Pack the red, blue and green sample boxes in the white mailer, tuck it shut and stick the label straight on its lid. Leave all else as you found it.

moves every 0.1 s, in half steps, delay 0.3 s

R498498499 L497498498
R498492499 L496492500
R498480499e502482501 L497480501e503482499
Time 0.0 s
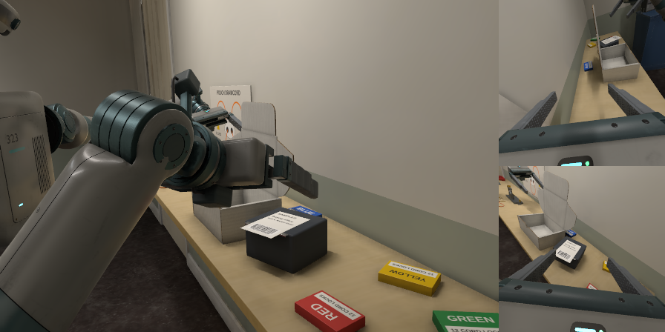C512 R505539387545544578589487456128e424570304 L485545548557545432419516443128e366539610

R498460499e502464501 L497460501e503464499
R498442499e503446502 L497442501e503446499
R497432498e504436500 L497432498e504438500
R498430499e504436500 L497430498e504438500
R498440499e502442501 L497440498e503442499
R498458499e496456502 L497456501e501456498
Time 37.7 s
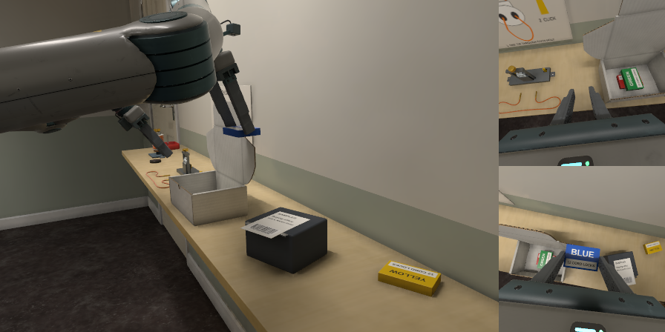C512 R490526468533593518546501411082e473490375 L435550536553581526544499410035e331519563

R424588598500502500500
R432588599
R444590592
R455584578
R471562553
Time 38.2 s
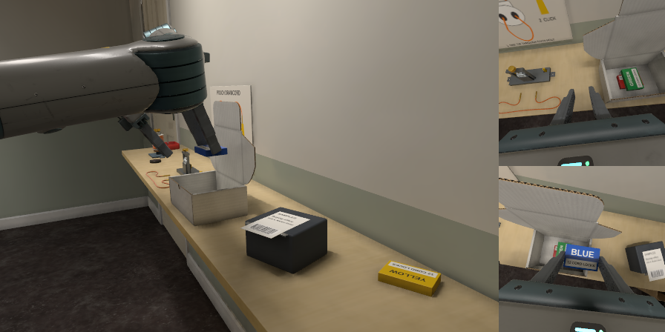C512 R472540484532593516545500411082e468495392 L435550536553581526544499410035e331519563

hold
hold
hold
hold
R498498499500502500500
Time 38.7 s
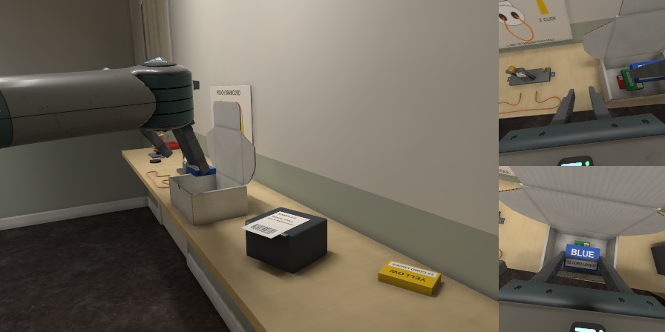C512 R464555498533593516545500410082e462503405 L435550536553581526544499410035e331519563

hold
hold
R504526498
R509556501
R515582502
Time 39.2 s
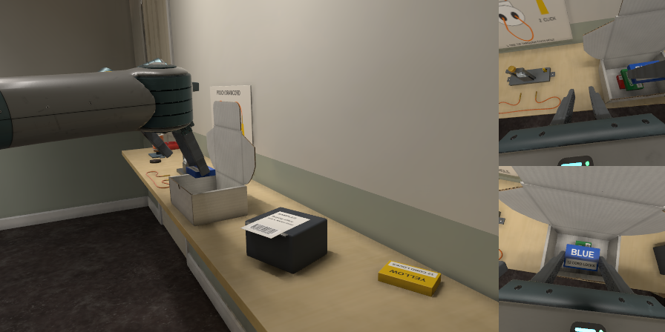C512 R463555499533593516544500410082e462503406 L435550536553581526544499410035e331519563

R516586505
R512574503
R508554503
R506532499
R503514499500500500523
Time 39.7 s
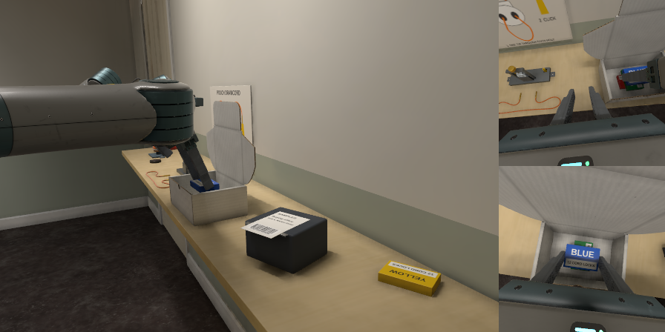C512 R466567500533593516544500410082e462509406 L435550536553581526544499410035e331519563

hold
hold
hold
hold
R498498496
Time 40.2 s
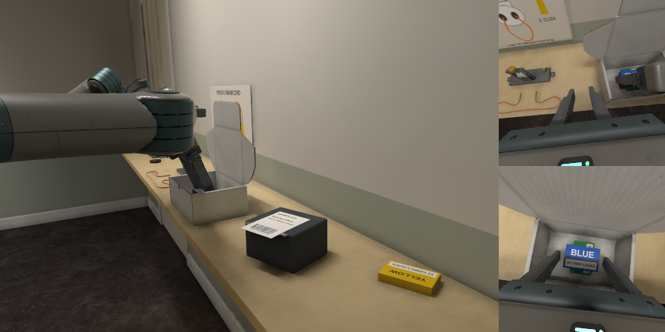C512 R467573500533593516544500410105e461513406 L435550536553581526544499410035e331519563

hold
hold
R499498497
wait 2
R498462496503498499500
R496428491503494499500 L502498494
R502390482504488498500 L516500475
R508378472507482497460 L535504451
R522382457508478495460 L554512430502500501500
R536398443509476496460 L566520419
